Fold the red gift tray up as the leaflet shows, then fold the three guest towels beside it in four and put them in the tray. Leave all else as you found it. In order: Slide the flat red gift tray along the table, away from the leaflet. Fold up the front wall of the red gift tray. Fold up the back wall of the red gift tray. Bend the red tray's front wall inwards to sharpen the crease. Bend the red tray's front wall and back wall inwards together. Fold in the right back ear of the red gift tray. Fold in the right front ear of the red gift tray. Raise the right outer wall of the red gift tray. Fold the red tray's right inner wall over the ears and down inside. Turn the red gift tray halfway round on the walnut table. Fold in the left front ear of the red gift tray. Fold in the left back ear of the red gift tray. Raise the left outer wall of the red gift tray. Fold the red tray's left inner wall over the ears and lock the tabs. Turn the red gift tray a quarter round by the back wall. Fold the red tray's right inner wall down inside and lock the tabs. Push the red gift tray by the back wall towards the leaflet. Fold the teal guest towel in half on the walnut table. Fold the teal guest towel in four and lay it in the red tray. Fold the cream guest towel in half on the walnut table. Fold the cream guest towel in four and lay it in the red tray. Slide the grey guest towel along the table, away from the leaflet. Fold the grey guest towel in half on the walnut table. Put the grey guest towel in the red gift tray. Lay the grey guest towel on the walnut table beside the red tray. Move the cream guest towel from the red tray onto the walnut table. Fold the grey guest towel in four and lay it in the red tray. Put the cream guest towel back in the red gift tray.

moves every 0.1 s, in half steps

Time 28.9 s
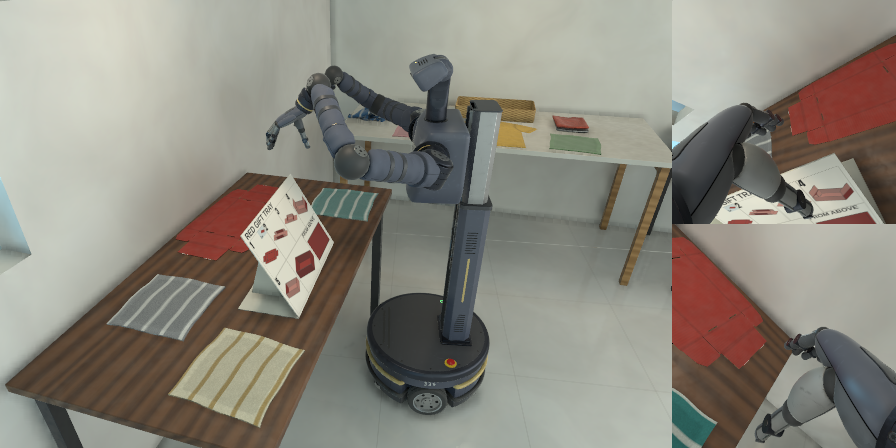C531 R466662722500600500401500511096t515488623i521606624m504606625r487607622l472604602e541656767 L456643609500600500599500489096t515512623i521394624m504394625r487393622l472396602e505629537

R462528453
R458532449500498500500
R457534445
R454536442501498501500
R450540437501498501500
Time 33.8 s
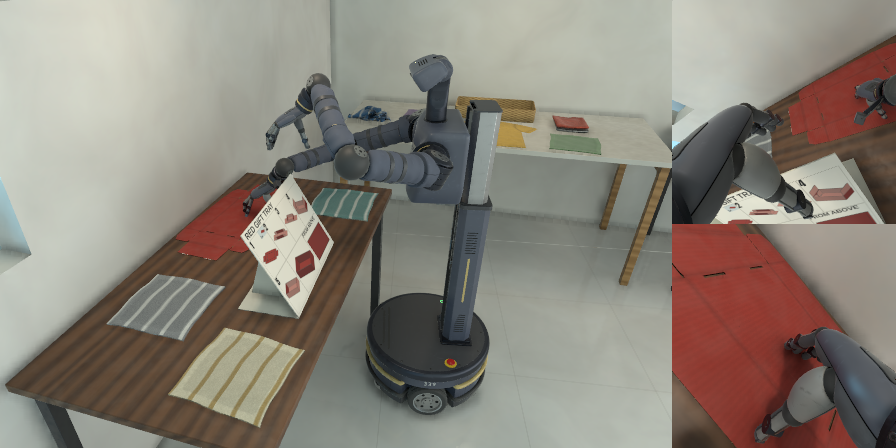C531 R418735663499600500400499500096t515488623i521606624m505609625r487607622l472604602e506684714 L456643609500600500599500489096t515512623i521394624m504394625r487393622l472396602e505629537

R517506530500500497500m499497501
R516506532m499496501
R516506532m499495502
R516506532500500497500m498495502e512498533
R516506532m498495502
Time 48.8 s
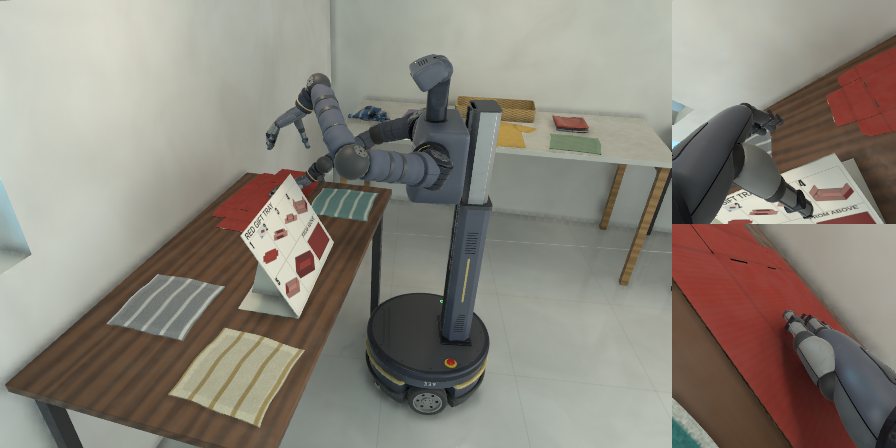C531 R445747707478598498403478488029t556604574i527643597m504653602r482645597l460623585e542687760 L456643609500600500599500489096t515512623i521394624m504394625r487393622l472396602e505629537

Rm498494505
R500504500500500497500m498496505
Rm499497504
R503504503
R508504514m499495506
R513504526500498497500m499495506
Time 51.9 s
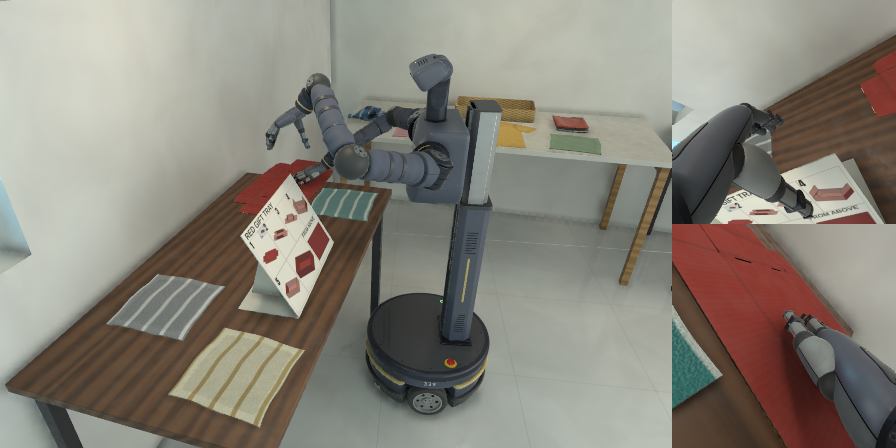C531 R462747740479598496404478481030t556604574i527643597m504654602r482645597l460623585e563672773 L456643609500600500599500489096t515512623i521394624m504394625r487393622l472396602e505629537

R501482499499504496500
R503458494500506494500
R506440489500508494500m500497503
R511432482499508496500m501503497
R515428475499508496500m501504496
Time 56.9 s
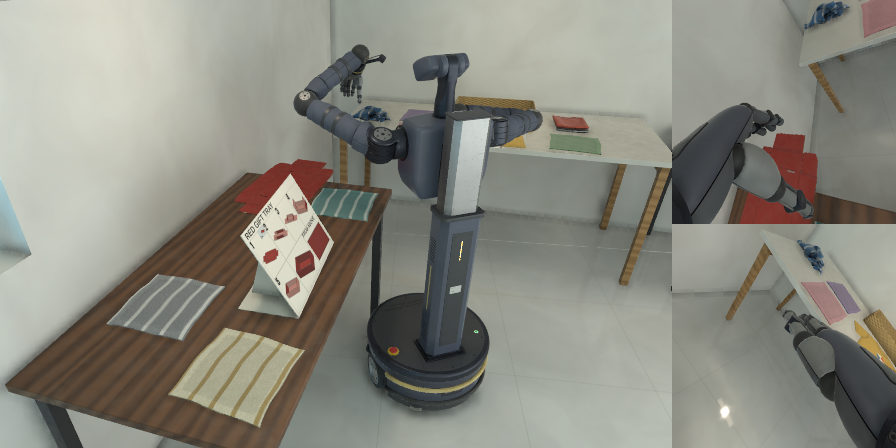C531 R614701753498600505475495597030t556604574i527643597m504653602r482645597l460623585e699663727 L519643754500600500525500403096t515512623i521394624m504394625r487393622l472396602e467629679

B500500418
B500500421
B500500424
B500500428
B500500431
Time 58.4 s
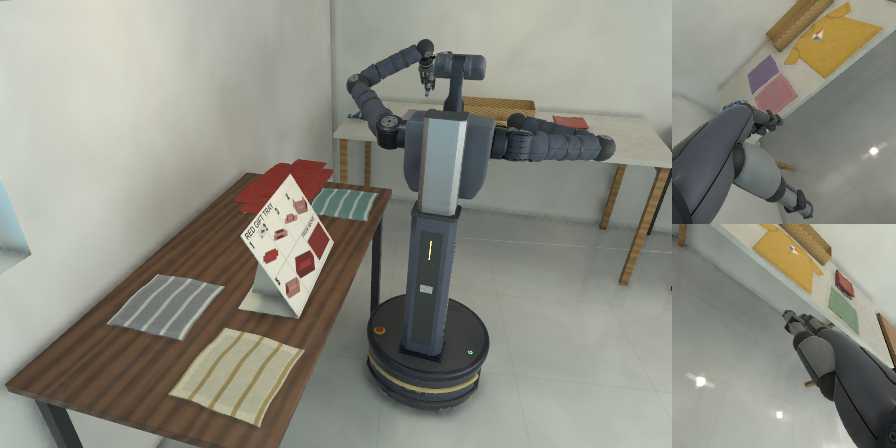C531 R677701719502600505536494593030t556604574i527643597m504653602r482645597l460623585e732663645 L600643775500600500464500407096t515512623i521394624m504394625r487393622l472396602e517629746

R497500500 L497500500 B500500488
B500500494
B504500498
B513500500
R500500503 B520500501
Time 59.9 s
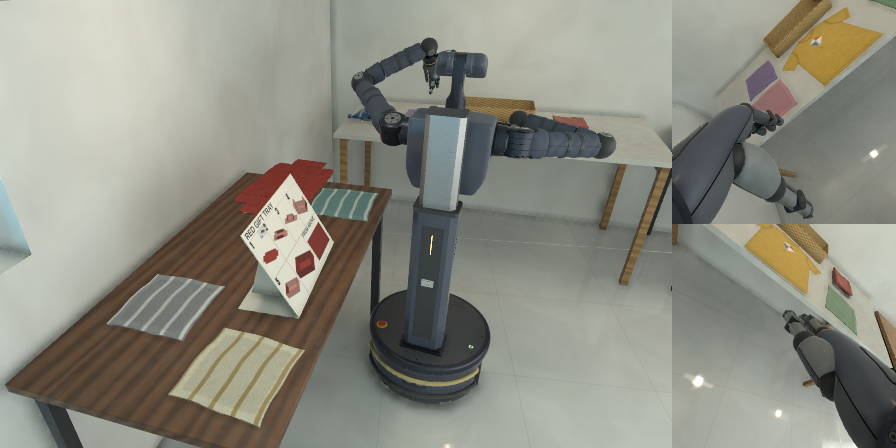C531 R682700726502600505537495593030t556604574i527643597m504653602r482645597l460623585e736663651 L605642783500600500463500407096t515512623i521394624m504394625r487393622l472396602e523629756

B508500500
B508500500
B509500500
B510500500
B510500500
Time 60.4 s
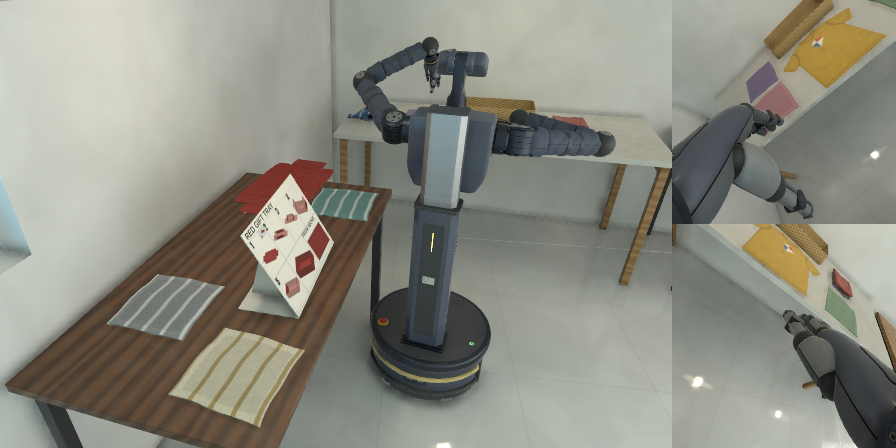C531 R684700731502600505537495593030t556604574i527643597m504653602r482645597l460623585e737663656 L607643788500600500463500407096t515512623i521394624m504394625r487393622l472396602e525629760

B510500500
B511500500
B511500500
B511500500
B511500500
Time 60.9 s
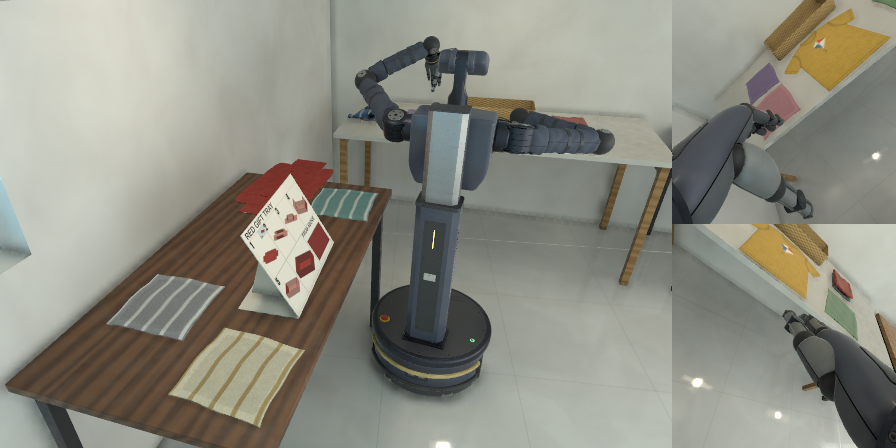C531 R686700736502600505537495593030t556604574i527643597m504653602r482645597l460623585e739663661 L609643793500600500463500407096t515512623i521394624m504394625r487393622l472396602e527629766

B511500500
B510500500
B510500500
B510500500
B510500500
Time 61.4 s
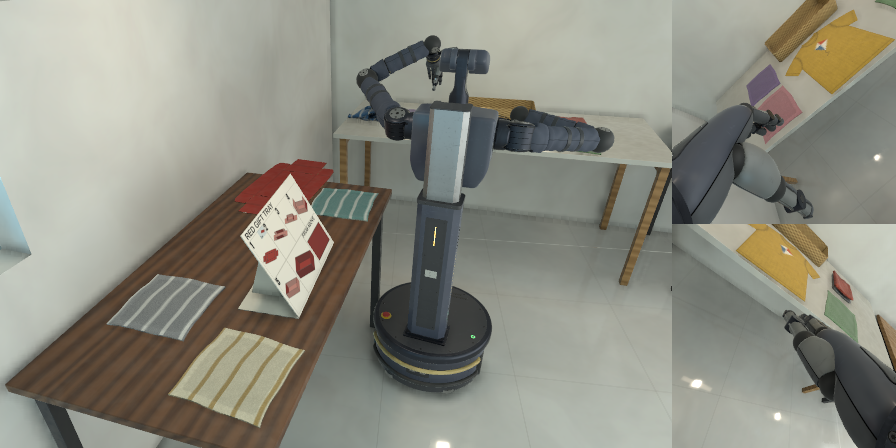C531 R688700741502600505537495593030t556604574i527643597m504653602r482645597l460623585e742663666 L611643798500600500463500407096t515512623i521394624m504394625r487393622l472396602e529629771

B510500500
B509500500
B508500501
B508500501
B507500500
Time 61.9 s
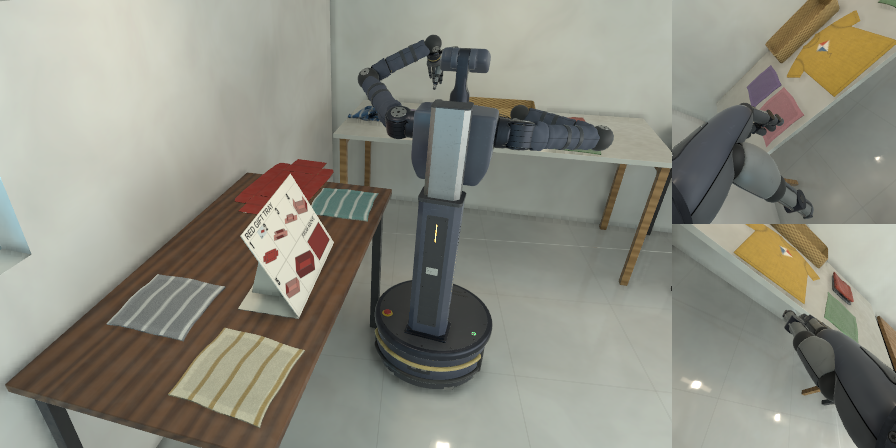C531 R689700746502600505537495593030t556604574i527643597m504653602r482645597l460623585e743663671 L613643803500600500463500407096t515512623i521394624m504394625r487393622l472396602e530629775

B506500500
B505500500
B505500500
B504500500
hold
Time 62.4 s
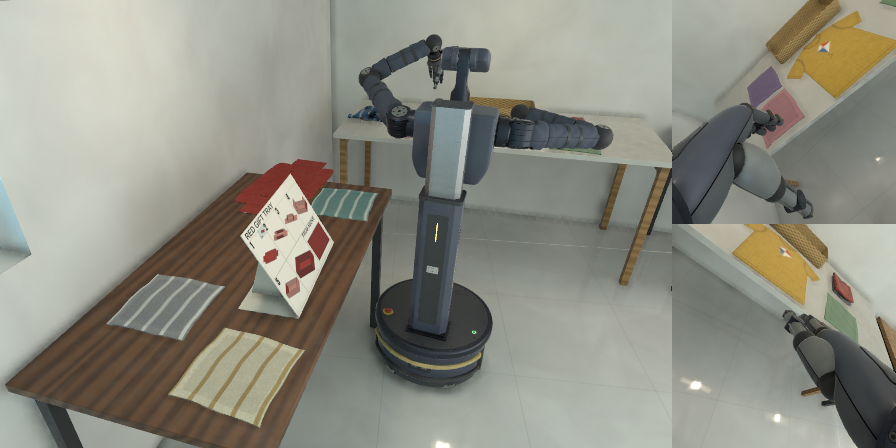C531 R690700748502600505537495593030t556604574i527643597m504653602r482645597l460623585e744663673 L614643805500600500463500407096t515512623i521394624m504394625r487393622l472396602e532629778

B501500500
hold
hold
hold
hold
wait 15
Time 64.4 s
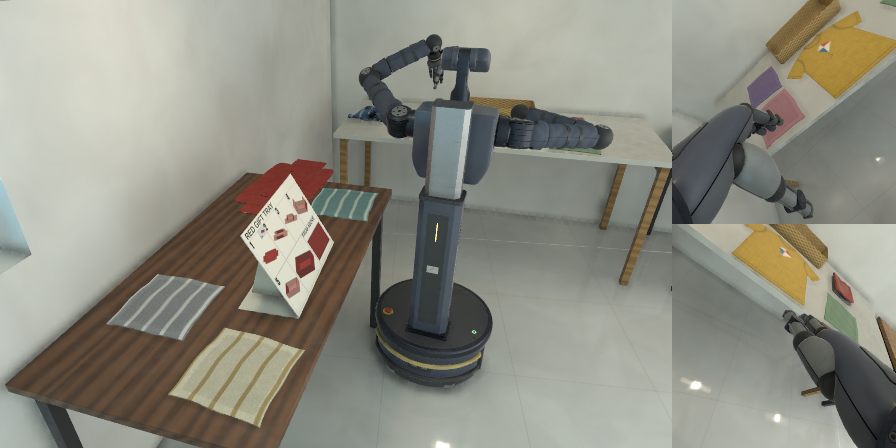C531 R690700748502600505537495593030t556604574i527643597m504653602r482645597l460623585e744663673 L614643805500600500463500407096t515512623i521394624m504394625r487393622l472396602e532629778

B500500497
B500500494
B500500494
hold
hold
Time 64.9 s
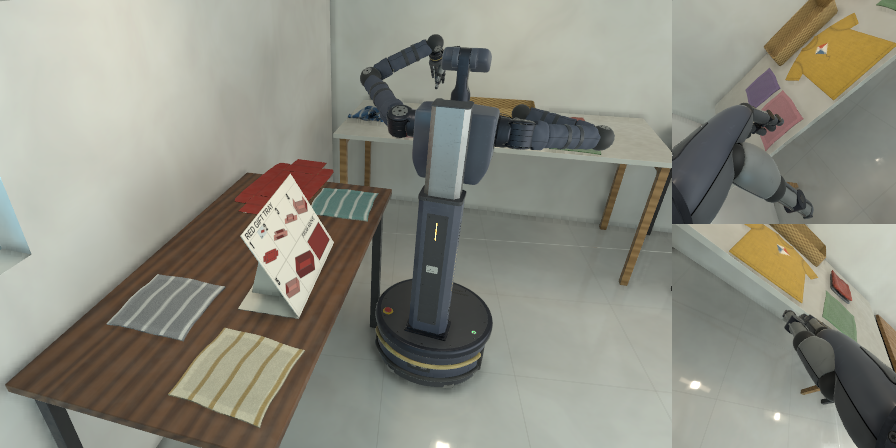C531 R692700747502600505538495592030t556604574i527643597m504653602r482645597l460623585e745663672 L616643805500600500462500408096t515512623i521394624m504394625r487393622l472396602e533629779

hold
hold
hold
hold
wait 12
B498500500
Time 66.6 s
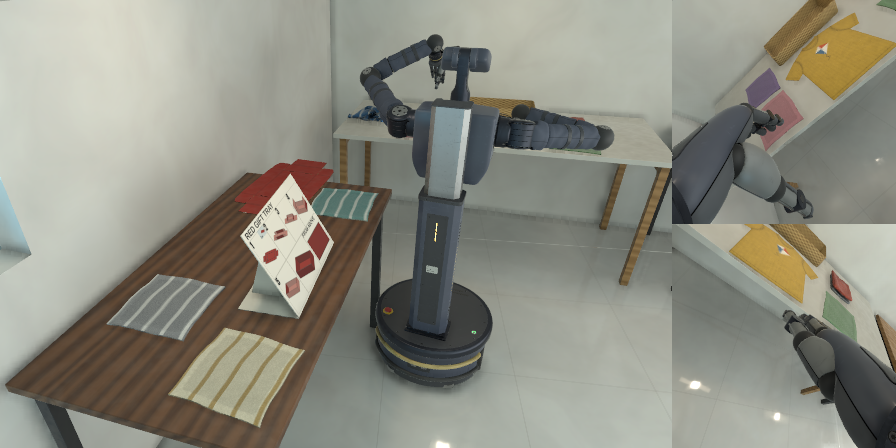C531 R691700747502600505538495592030t556604574i527643597m504653602r482645597l460623585e745663672 L616643805500600500462500408096t515512623i521394624m504394625r487393622l472396602e533629779

B489500500
B474500500
B459500500
B452500500
B454500500
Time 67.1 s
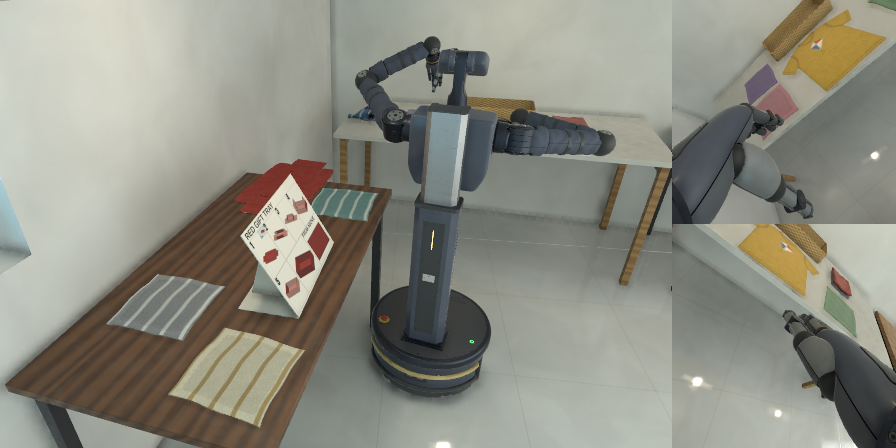C531 R684700730502600505538495592030t556604574i527643597m504653602r482645597l460623585e739663658 L608642788500600500462500408096t515512623i521394624m504394625r487393622l472396602e527629765

B465500500
B482500500
B495500494
B501500482
B501500466
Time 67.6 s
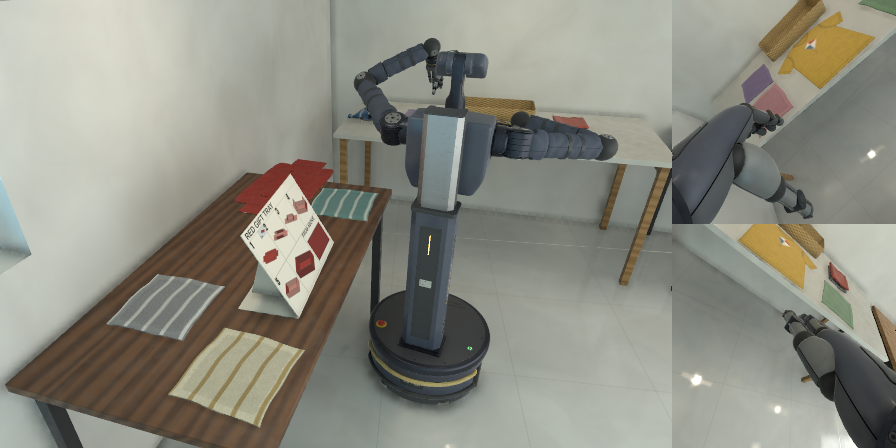C531 R684701722502600504541495591030t556604574i527643597m504653602r482645597l460623585e735663646 L610643783500600500459500409096t515512623i521394624m504394625r487393622l472396602e526629757

R503498494 L503496494 B501500452
L504496493 B500500440
B500500432
B500500429
L500500500 B500500430
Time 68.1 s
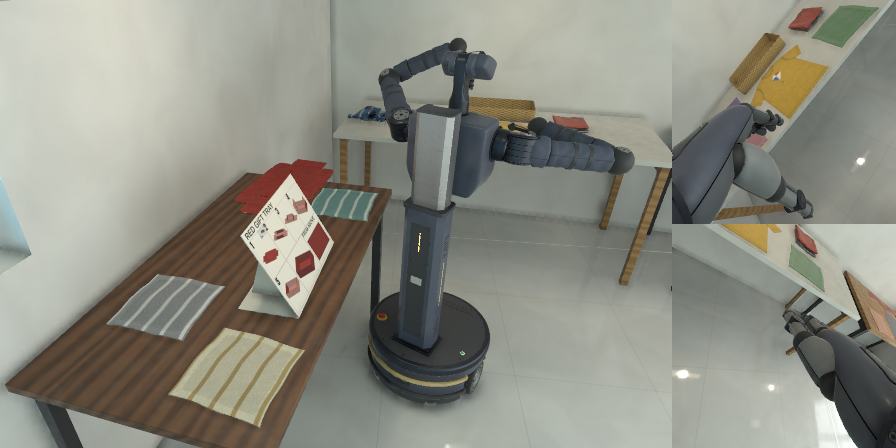C531 R700700698503600504562495579030t556604574i527643597m504653602r482645597l460623585e732663615 L643643774500600500439500421096t515512623i521394624m504394625r487393622l472396602e553629770

R499500499 B500500434
B500500442
B500500453
B500500467
L497500503 B500500483
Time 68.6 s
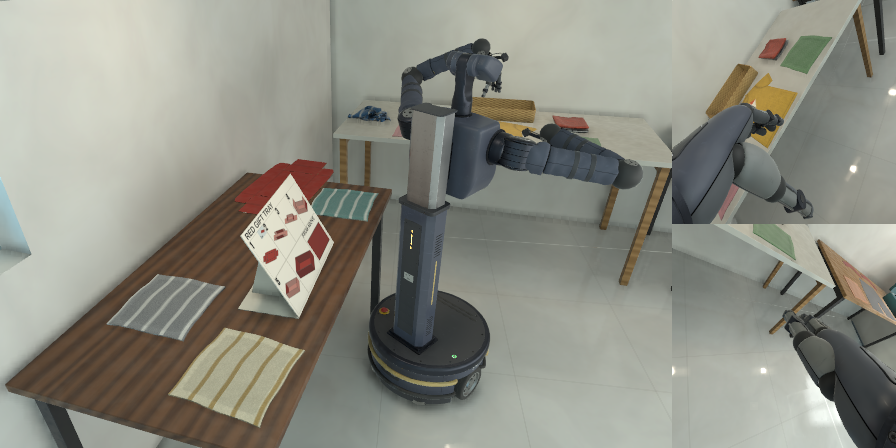C531 R708701678504600504575495566030t556604574i527643597m504653602r482645597l460623585e723663588 L665643763500600500426500433096t515512623i521394624m504394625r487393622l472396602e579629776

R497498503 L496500504 B503500496
B510500501
B521500501
R504504504 L504504504 B532500501
B542500500
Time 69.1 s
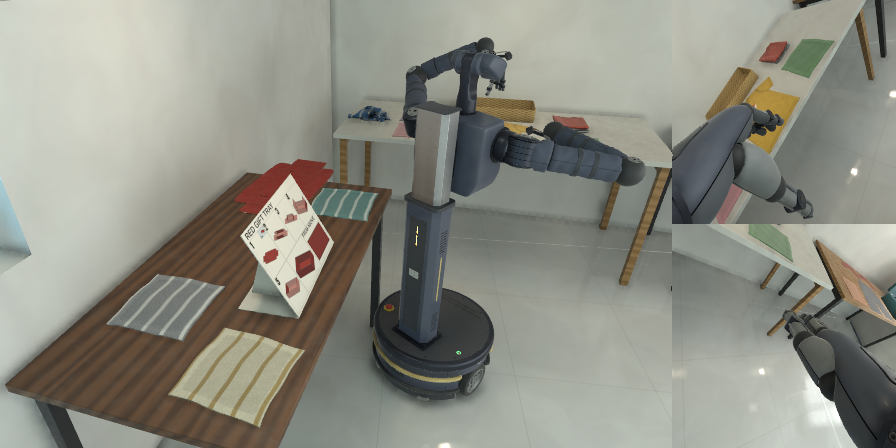C531 R715700685504600504575494566030t556604574i527643597m504653602r482645597l460623585e729663593 L672642770500600500426500433096t515512623i521394624m504394625r487393622l472396602e585629781

B551500500
B558500500
R501500501 B562500500
B566500500
B568500500
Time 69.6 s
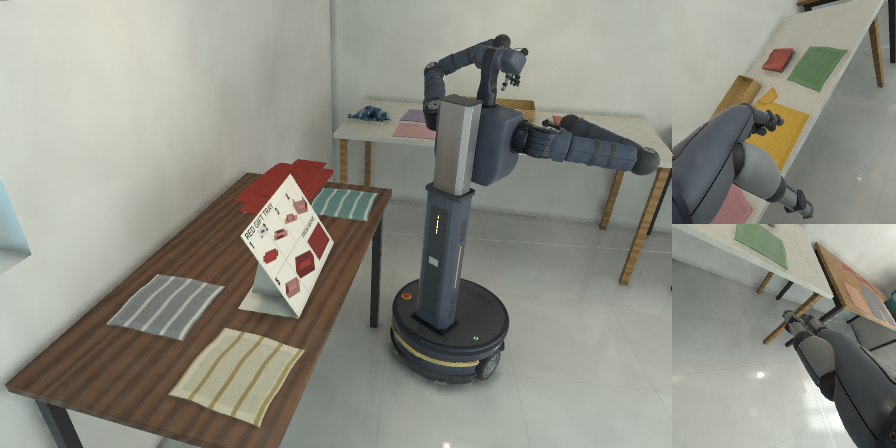C531 R740700707504600504575495566030t556604574i527643597m504653602r482645597l460623585e752663614 L697643792500600500426500433096t515512623i521394624m504394625r487393622l472396602e608629802

B568500500
B565500500
B562500500
B557500500
B550500500
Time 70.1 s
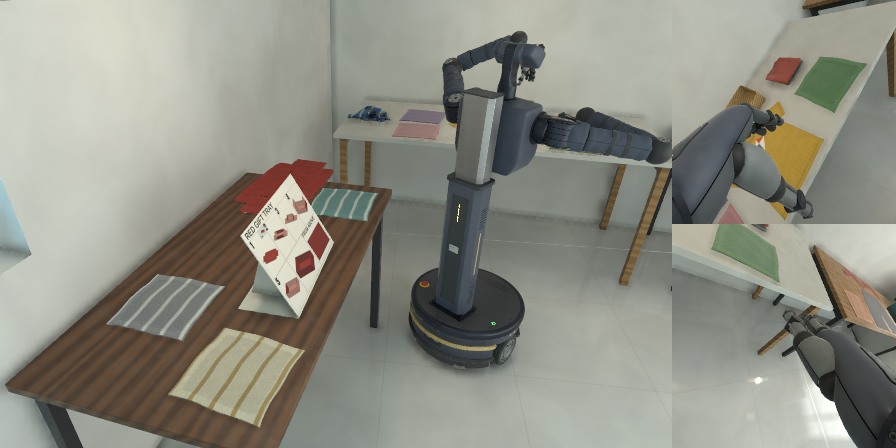C531 R765701729504600503575495566030t556604574i527643597m504653602r482645597l460623585e778663637 L722643815500600500426500433096t515512623i521394624m504394625r487393622l472396602e634629825

B541500500
B531500500
B521500500
B510500500
B503500502
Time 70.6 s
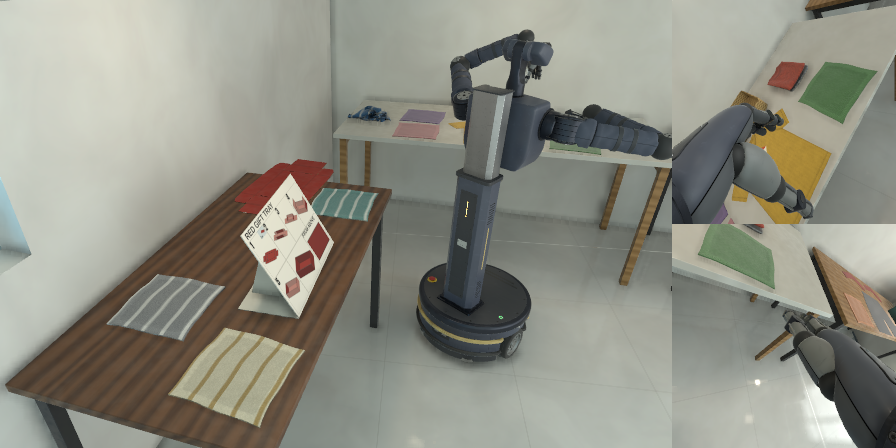C531 R774701738504600503575495566030t556604574i527643597m504653602r482645597l460623585e789663647 L731643823500600500426500433096t515512623i521394624m504394625r487393622l472396602e645629835

B501500505
B503500509
B505500514
B506500519
B507500523
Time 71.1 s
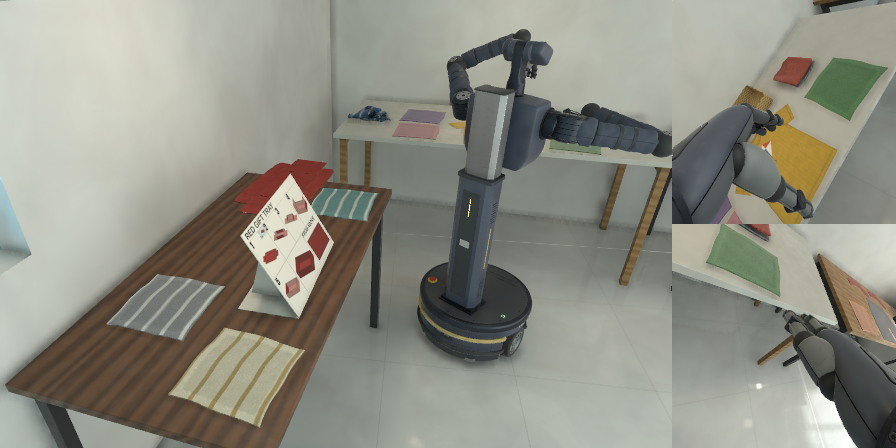C531 R774701744504600504571495570030t556604574i527643597m504653602r482645597l460623585e793663653 L727643828500600500429500430096t515512623i521394624m504394625r487393622l472396602e641629835

B509500527
R499498501 B511500532
R500500503 B512500536
L500502503 B513501540
B514501543
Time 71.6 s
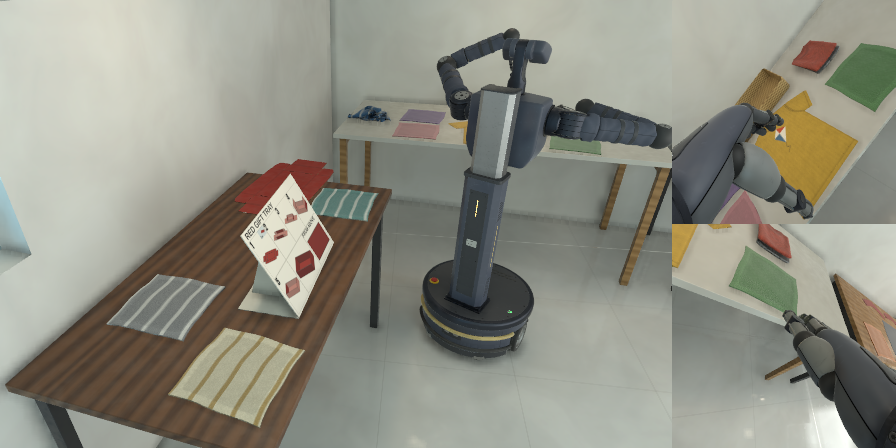C531 R772700763503600504562495579030t556604574i527643597m504653602r482645597l460623585e802663674 L714643839500600500439500421096t515512623i521394624m504394625r487393622l472396602e629629836

B516501547
B517501550
B519501554
R500500503 L499500501 B520501558
B521501561
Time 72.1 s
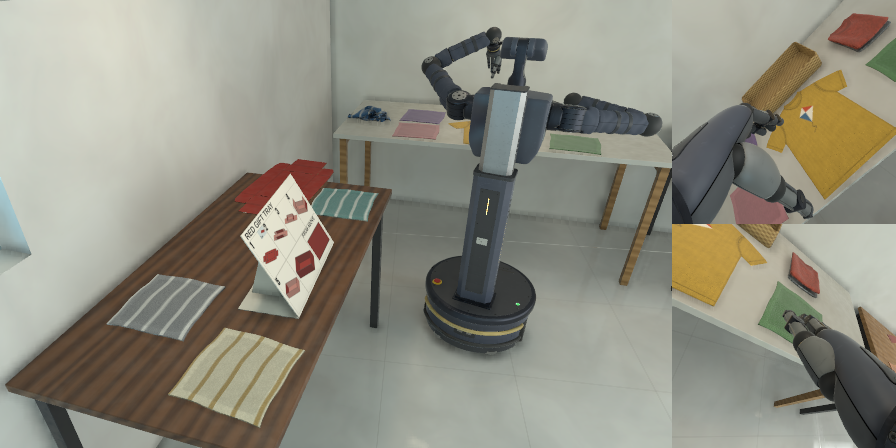C531 R764700792502600505545495589030t556604574i527643597m504653602r482645597l460623585e811663709 L692643855500600500456500410096t515512623i521394624m504394625r487393622l472396602e610629834

B521501564
B522502567
B523502571
B525502572
B526502573
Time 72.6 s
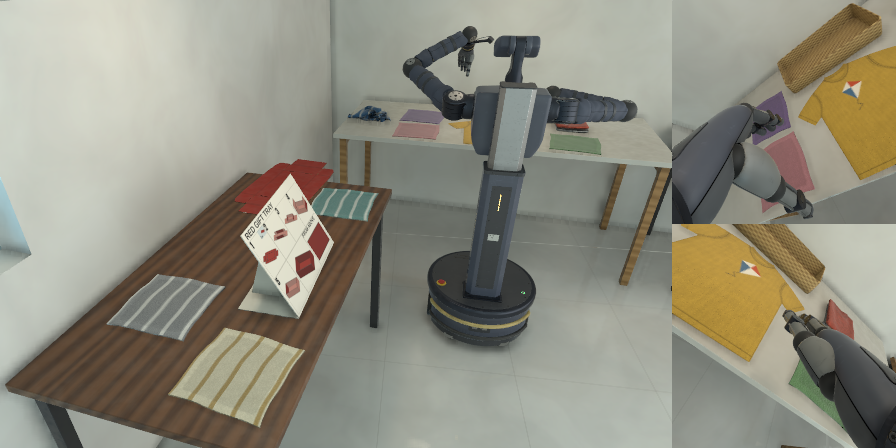C531 R746700825501600505520495598030t556604574i527643597m504653602r482645597l460623585e813664756 L660643867500600500480500402096t515512623i521394624m504394625r487393622l472396602e586629826

B526502577
B526502579
L496500498 B527502581
B528502583
R497500500 B529503585
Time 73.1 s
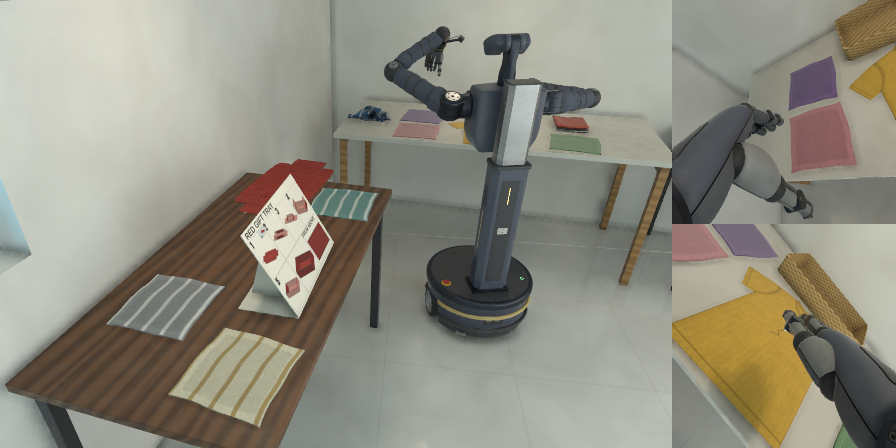C531 R715700856499600505490495599030t556604574i527643597m504653602r482645597l460623585e800663810 L620643870500600500511500401096t515512623i521394624m504394625r487393622l472396602e562629810

L500500500 B529503585
B529503585
B529503585
B529503587
B529503587
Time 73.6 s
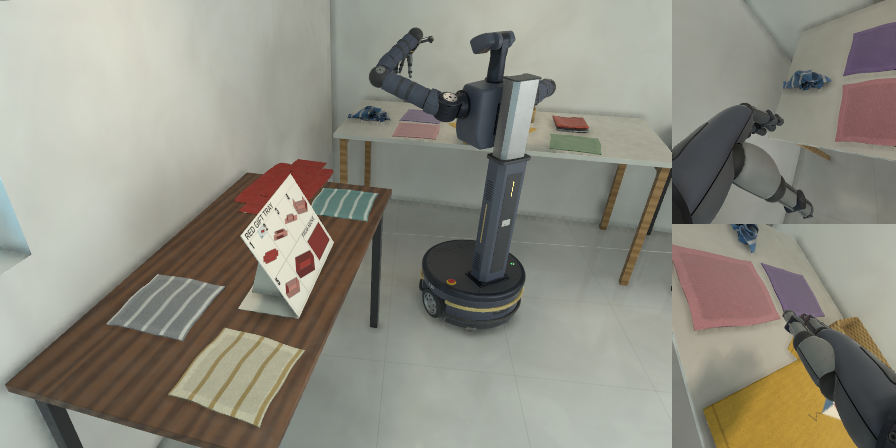C531 R672700878498600505458495591030t556604574i527643597m504653602r482645597l460623585e767664862 L578643861500600500542500409096t515512623i521394624m504394625r487393622l472396602e543629785

B530503587
B530503586
B529503586
B529503586
B529503585
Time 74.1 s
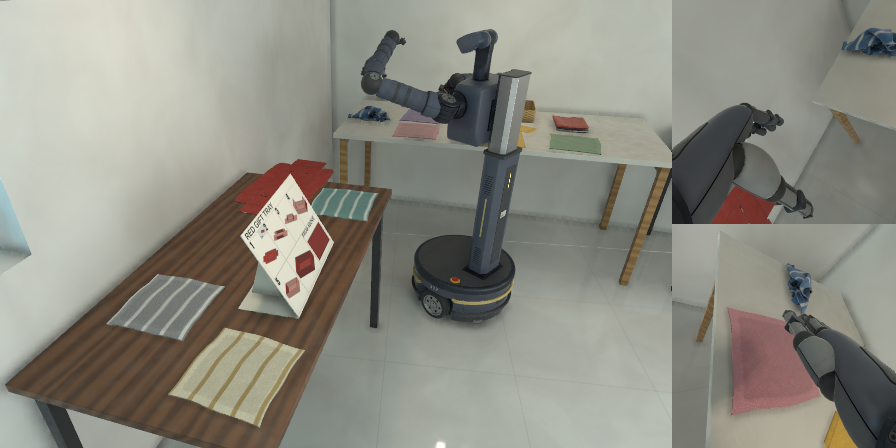C531 R625700884496600504431495572030t556604574i527643597m504653602r482645597l460623585e720664901 L541643838500600500569500428096t515512623i521394624m504394625r487393622l472396602e533629755

B528503584
R500500500 B528503583
B528503581
B527503579
B526503577
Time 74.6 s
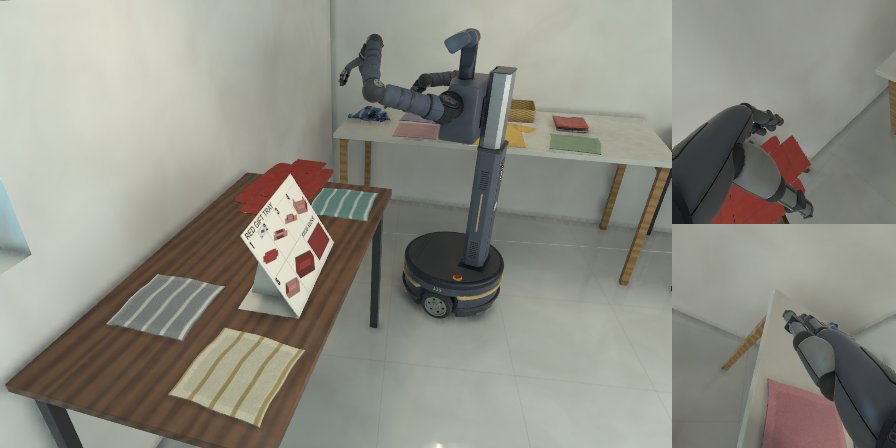C531 R580701876496600502412495547030t556604574i527643597m504653602r482645597l460623585e665664921 L515643806500600500588500453096t515512623i521394624m504394625r487393622l472396602e533629724

B525503575
B525503572
B524503569
B523503565
B522502562
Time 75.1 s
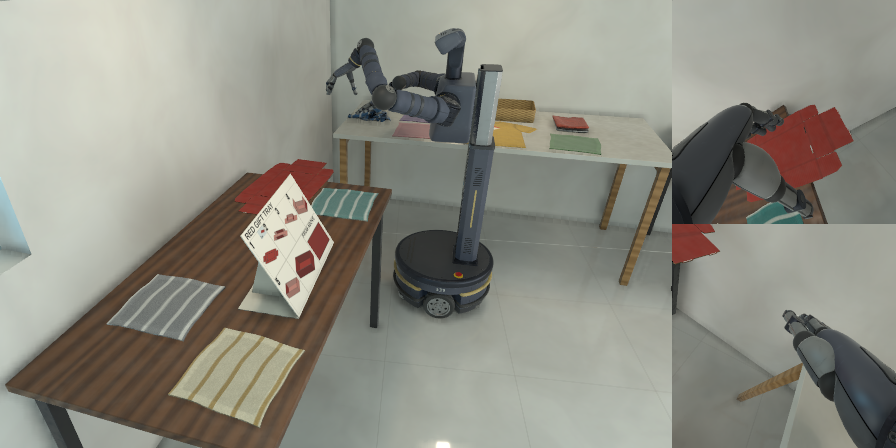C531 R544701857495600501402495521030t556604574i527643597m504653602r482645597l460623585e613664924 L501643772500600500598500479096t515512623i521394624m504394625r487393622l472396602e541629698

B521502559
B519502556
B518502553
L501500501 B518502550
B517502547
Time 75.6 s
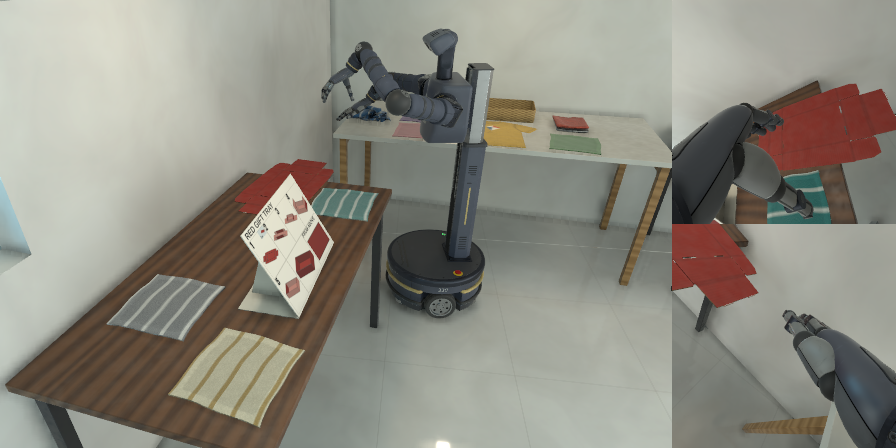C531 R520700836495600500400495499030t556604574i527643597m504653602r482645597l460623585e572664916 L497643744500600500600500501096t515512623i521394624m504394625r487393622l472396602e552629680

R501500501 B515502542
B513502539
B512502536
B511502532
L500498500 B510502528
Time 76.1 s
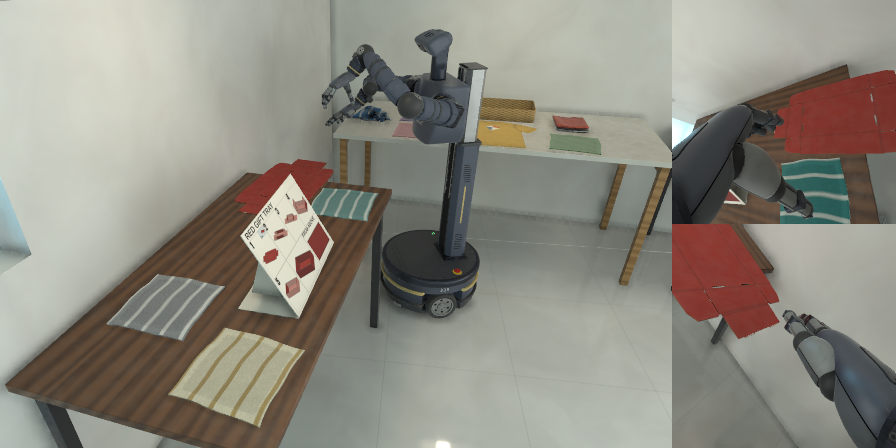C531 R508700820495600499401495485030t556604574i527643597m504653602r482645597l460623585e546664905 L498643725500600500599500515096t515512623i521394624m504394625r487393622l472396602e562629669

B509502525
B507501521
B506501517
R503498503 L500500503 B504501514
R500500503 L500500503 B503501511
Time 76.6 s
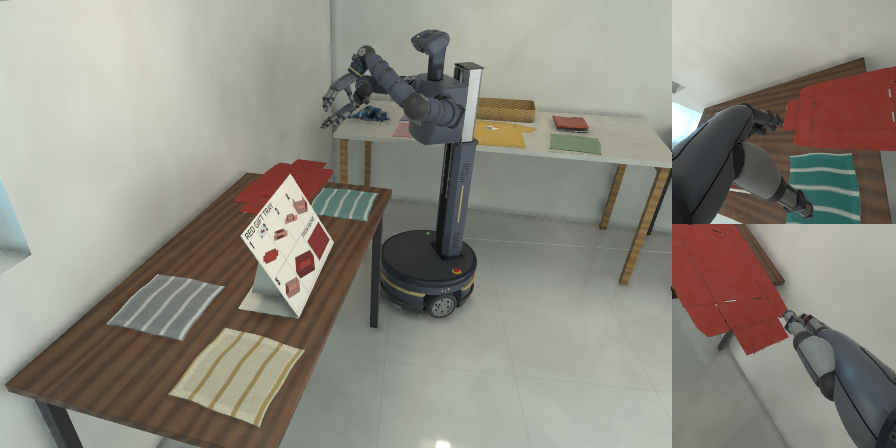C531 R503700812495600499402495479030t556604574i527643597m504653602r482645597l460623585e534663899 L498643717500600500598500522096t515512623i521394624m504394625r487393622l472396602e567629664

hold
B505501503
B516501502
R499500499 B526501499
B527501491
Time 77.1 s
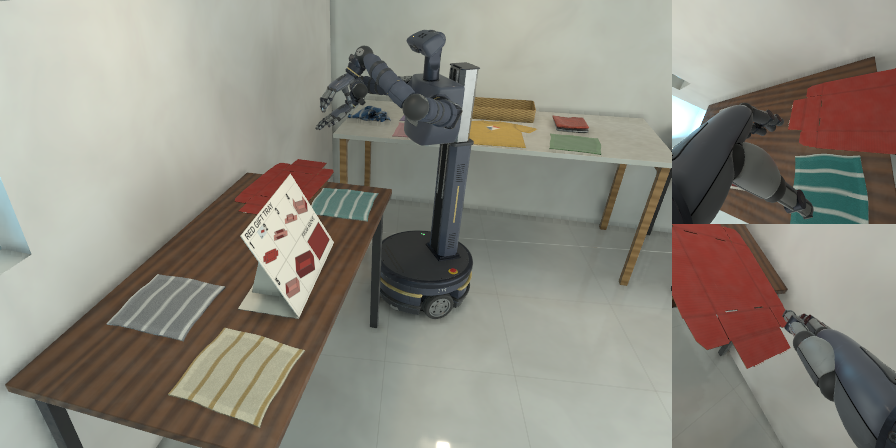C531 R495700807495600499403495476030t556604574i527643597m504653602r482645597l460623585e525663895 L493643711500600500597500524096t515512623i521394624m504394625r487393622l472396602e565629661

B516501488
hold
hold
hold
hold
